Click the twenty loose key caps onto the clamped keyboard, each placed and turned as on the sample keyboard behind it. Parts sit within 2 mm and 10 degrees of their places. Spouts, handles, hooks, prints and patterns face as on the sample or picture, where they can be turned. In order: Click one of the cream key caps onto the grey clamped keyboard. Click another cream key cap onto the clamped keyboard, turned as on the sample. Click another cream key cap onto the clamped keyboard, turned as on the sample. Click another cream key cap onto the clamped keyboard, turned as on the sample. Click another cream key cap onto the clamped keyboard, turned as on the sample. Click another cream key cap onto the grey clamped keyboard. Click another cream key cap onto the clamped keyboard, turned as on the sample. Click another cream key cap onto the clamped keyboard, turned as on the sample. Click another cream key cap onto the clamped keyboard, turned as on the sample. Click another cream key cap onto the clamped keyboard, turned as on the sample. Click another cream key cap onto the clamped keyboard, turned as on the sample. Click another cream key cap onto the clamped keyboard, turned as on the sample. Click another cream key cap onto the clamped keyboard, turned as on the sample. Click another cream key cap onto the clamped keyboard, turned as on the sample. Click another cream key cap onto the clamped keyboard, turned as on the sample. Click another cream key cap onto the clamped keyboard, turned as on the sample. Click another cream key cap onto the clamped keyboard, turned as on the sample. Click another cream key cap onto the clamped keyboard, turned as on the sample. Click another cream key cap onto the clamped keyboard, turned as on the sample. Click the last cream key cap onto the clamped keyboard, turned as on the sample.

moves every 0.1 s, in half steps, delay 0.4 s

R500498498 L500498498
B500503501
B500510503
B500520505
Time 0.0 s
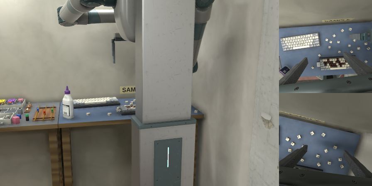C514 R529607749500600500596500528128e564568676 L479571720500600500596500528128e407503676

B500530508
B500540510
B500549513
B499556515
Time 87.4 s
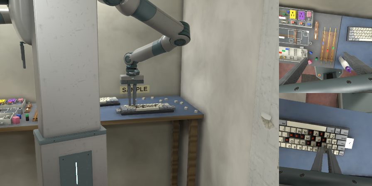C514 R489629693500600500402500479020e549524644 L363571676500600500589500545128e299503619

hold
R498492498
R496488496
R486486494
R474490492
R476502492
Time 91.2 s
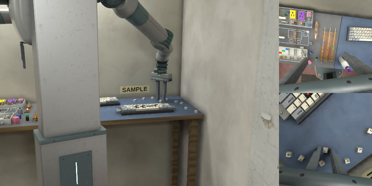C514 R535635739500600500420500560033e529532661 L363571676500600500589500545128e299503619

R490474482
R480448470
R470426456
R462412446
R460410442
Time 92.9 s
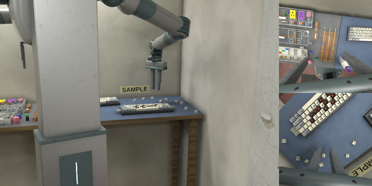C514 R526614727500600500420500560029e549517650 L363571676500600500589500545128e299503619

R542558556
R532548544
R520544524
R510548508
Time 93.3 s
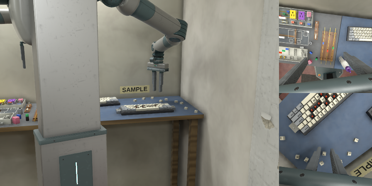C514 R530620733499600500420500560033e542523654 L363571676500600500589500545128e299503619

R502546498
R500536498
R500520498
hold
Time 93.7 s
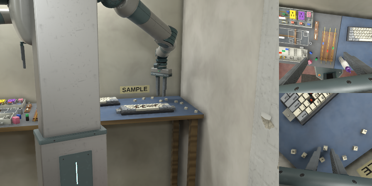C514 R535628739500600499419500559033e534528659 L363571676500600500589500545128e299503619

hold
hold
R498496496
hold
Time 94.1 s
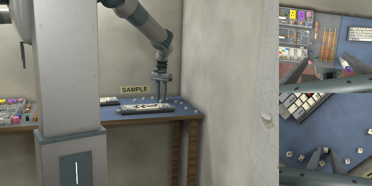C514 R535635739500600500419500559033e528532661 L363571676500600500589500545128e299503619

R496492494500500500496
R492484488
R486464478
R476440464
R468420452
R462410442
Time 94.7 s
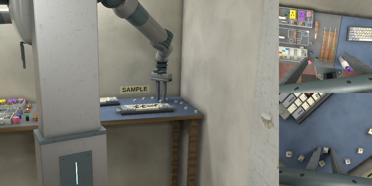C514 R535635739500600500419500559029e529532661 L363571676500600500589500545128e299503619

R464416446500500502500
R472434458
R482456472
hold
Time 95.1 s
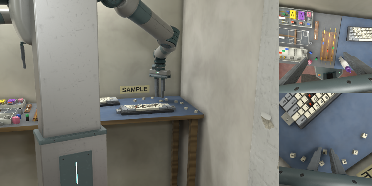C514 R531625734501600500419501559029e542525653 L363571676500600500589500545128e299503619

R494490492
hold
R500496496
hold
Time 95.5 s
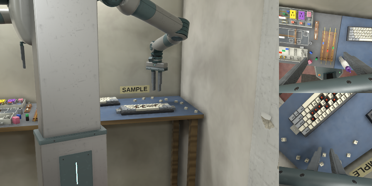C514 R526615727501600501419500559029e549518649 L363571675500600500589500545128e299503619

hold
hold
R506506506500500500504
R514520520
R530542542
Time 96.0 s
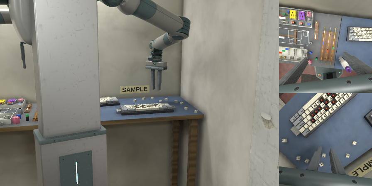C514 R526614727500600500419500559029e549518649 L363571676500600500589500545128e299503619

R542560560
R542558556
R530548542502498498500
R518544524
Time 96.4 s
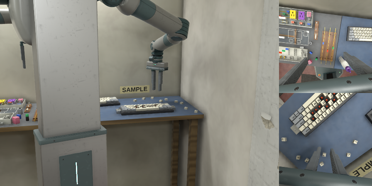C514 R528617730500600500419500559033e546521651 L363571675500600500589500545128e299503619

R508548508
R502546500
R500536498
R500520498
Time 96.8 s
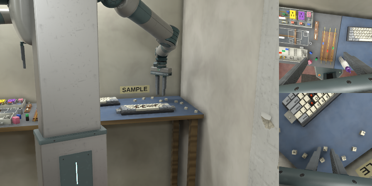C514 R534626738499600499419500559033e536528657 L363572676500600500589500545128e299503619

R498508498
hold
hold
R500496496
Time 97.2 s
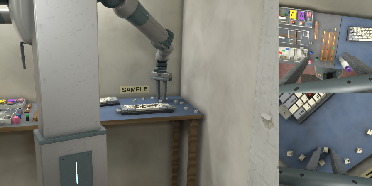C514 R535634739500600500419500558033e529532661 L363571676500600500589500545128e299503619

hold
R498492494500500500496
R492482488
R486464478
R476440462
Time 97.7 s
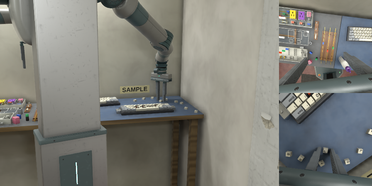C514 R535635739500600500419500558033e528533661 L363571676500600500589500545128e299503619

R468420450
R462408442
R464416446
R470434458
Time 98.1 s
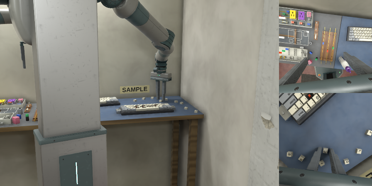C514 R534633738501600500419500559029e532532659 L363571676500600500589500545128e299503619

R480458472
R490478484
R496490492
hold
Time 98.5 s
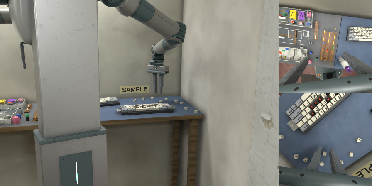C514 R528618729501600501419500558029e547520650 L363571675500600500589500545128e299503619

hold
hold
R506506506500500500504
R516518520
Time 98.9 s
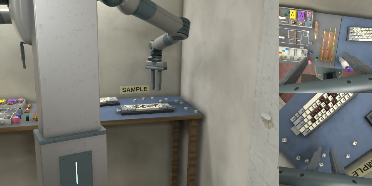C514 R526614727501600500419500558029e549518649 L363571676500600500589500545128e299503619

R532542542
R542560560
R540560556
R530548544
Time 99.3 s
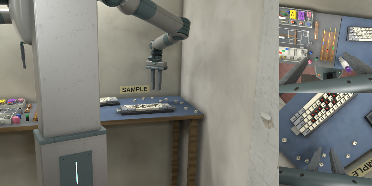C514 R526614727500600500419500559032e549518649 L363571676500600500589500545128e299503619

R518544524
R508548508
R502546498
R500536496
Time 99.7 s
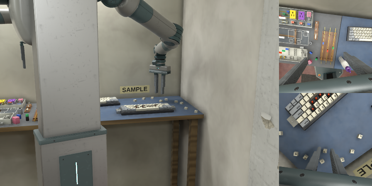C514 R533623736499600499419500559033e539527656 L363571676500600500589500545128e299503619

R500520498
hold
hold
hold
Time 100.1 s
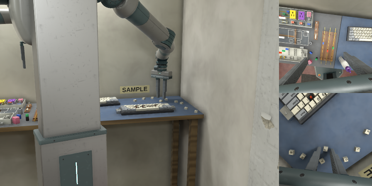C514 R535633739500600500419500558033e529532660 L363571675500600500589500545128e299503619

hold
R500496496
R500496496
hold
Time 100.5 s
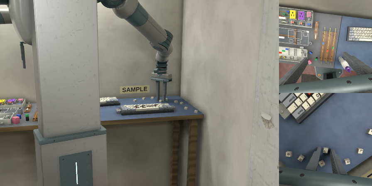C514 R535635739500600500419500558033e528533661 L363571676500600500589500545128e299503619

hold
R496486490500500500496
R490472482
R480448468
R470428454
R464412444
R462410444
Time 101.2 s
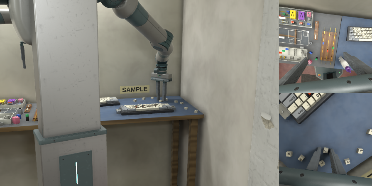C514 R535634739500600500419500558029e529533660 L363571676500600500589500545128e299503619

R468426452
R476448466
R486470480
hold
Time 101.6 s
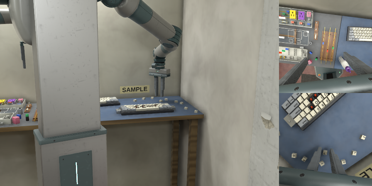C514 R531624733501600500419500558029e541527653 L363571676500600500589500545128e299503619

hold
hold
R506506506500502502504
R514520518
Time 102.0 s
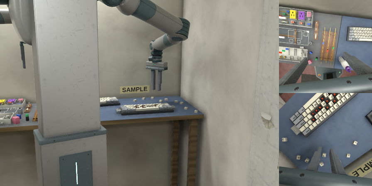C514 R527614727501600500419501558029e549519649 L363571676500600500589500545128e299503619

R530542542500504500500
R542560558
R540558558502504498500
R532548544
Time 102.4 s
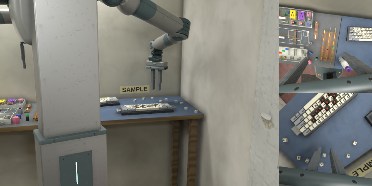C514 R527615728500600500419500559033e548520650 L363571676500600500589500545128e299503619

R518544522502502498500
R510548508
R502546500
R500536498
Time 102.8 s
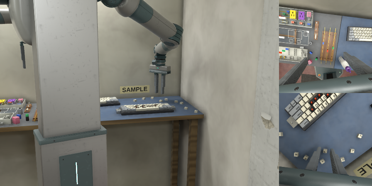C514 R533624737499600499420500561033e536528657 L363571676500600500589500545128e299503619

R500520498
hold
hold
hold
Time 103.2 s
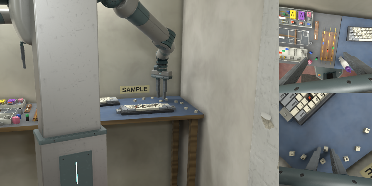C514 R535632739499600500421500561033e530532660 L363571675500600500589500545128e299503619

R498496496500500500478
hold
hold
hold
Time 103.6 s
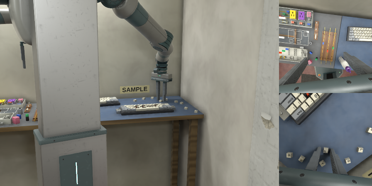C514 R535635739500600500421500561033e528533660 L363571676500600500589500545128e299503619

hold
R500496496502500500494
hold
hold
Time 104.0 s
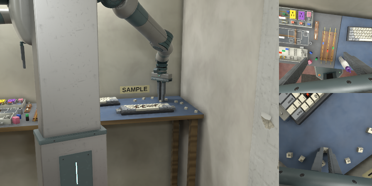C514 R535635739500600500421500561016e528533660 L363571676500600500589500545128e299503619

R500496496500500500500
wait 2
R498476496
R498454496500502500500
R498438492500514500500
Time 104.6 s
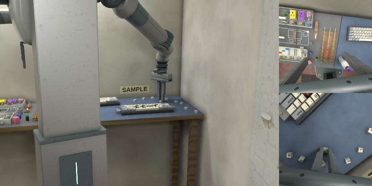C514 R535635739500600500421500561016e529533660 L363571676500600500589500545128e299503619

R496438482500532500500
R492448470500564500500e538494470
R490462458500592502500e538504460
R488474452500612502500e532512460
